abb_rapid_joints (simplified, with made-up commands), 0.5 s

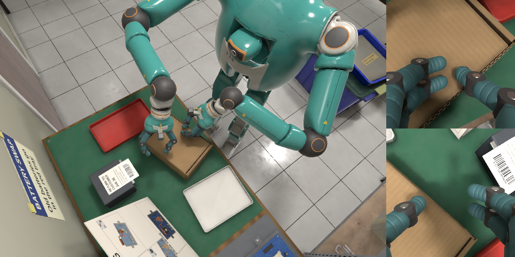R joints 81 38 -61 88 58 -74 110, 596 -34 126, 44 18 -88, 68 -71 19, 45, tips 0 -36 146, 12 26 147, -12 27 147. L joints 59 36 -53 117 42 -77 126, 453 -17 84, 42 -40 -81, -70 -72 0, 8, tips 0 13 146, 12 -13 147, -12 -10 146. Torso joints 473. Base. Camera 782 206 911, -38 -22 -90, -61 79 6
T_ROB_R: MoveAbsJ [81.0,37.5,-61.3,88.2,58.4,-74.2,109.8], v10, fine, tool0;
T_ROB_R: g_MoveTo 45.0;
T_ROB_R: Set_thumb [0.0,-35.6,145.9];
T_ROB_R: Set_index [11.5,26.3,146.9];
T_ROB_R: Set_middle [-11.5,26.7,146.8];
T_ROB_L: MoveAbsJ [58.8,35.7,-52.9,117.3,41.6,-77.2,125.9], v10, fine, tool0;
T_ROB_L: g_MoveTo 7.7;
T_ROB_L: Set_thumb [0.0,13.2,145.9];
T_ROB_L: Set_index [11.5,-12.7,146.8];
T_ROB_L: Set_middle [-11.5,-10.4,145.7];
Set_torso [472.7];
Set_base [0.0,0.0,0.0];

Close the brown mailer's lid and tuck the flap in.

T_ROB_R: MoveAbsJ [83.9,37.7,-66.6,91.6,48.8,-78.3,109.6], v50, fine, tool0;
T_ROB_R: g_MoveTo 21.6;
T_ROB_R: Set_thumb [0.0,-22.2,145.0];
T_ROB_R: Set_index [11.5,16.4,145.9];
T_ROB_R: Set_middle [-11.5,17.8,145.9];
T_ROB_L: MoveAbsJ [60.1,38.6,-50.9,119.1,45.6,-77.6,122.5], v50, fine, tool0;
T_ROB_L: g_MoveTo 10.3;
T_ROB_L: Set_thumb [0.0,13.1,146.0];
T_ROB_L: Set_index [11.5,-12.9,146.9];
T_ROB_L: Set_middle [-11.5,-16.5,148.0];
